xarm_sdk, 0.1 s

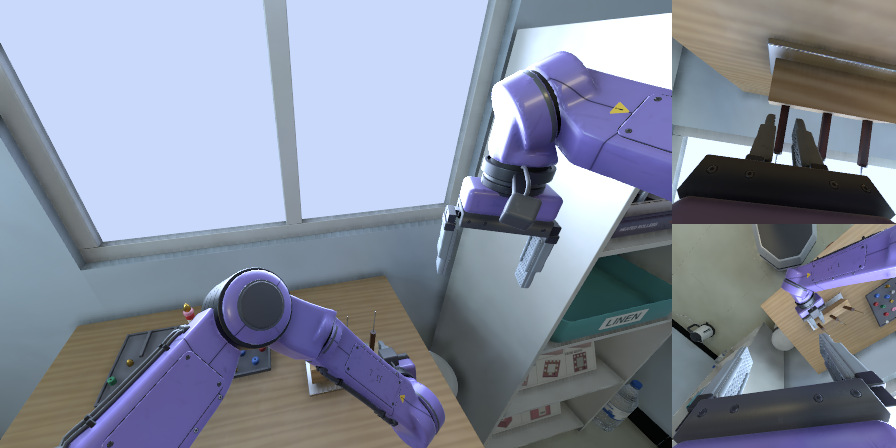R 479 -101 448, 0 0 -100, 0 100 0, 94. L 567 34 100, 81 39 -45, -44 90 0, 26. Base. Camera 138 22 699, 83 21 -51, 24 -97 0
right.set_servo_cartesian([478.7, -100.6, 448.4, 179.8, 0.0, 179.8])
right.set_gripper_position(850)
left.set_servo_cartesian([567.4, 34.4, 99.6, -179.4, 63.5, -153.5])
left.set_gripper_position(233)
base.move(0.0, 0.0, 0.0)

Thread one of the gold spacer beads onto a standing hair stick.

right.set_servo_cartesian([478.3, -100.4, 448.5, 179.8, 0.0, 179.7])
left.set_servo_cartesian([529.7, 53.3, 109.6, -182.0, 58.1, -157.8])
